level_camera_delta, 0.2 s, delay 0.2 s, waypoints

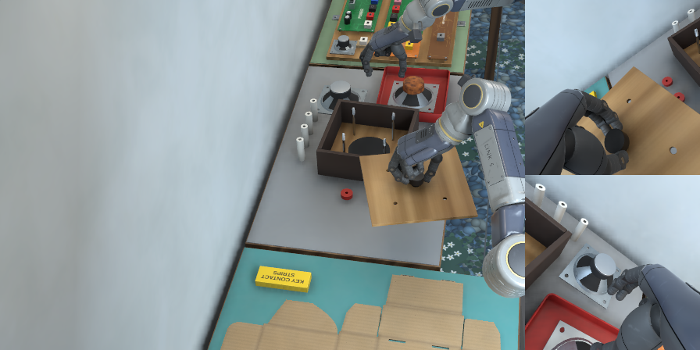R 189 1198 1660, 0 100 1, -96 0 30, 65, tips 15 6 125, 23 86 126, 6 87 126, -10 41 64, -22 39 57. L 194 1097 1162, 0 100 0, 99 0 -17, 24, tips 16 -27 124, 24 -66 125, 7 -66 125, -11 -43 56, -22 -42 51. Base. Camera 1288, -7 67 74, 100 10 0

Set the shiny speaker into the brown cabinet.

R451500502501500501501t500500500i500500500m500500500r500500502l501500501 L501499500500500500485t502478493i498512496m500510496r500500500l500500500 B500500500
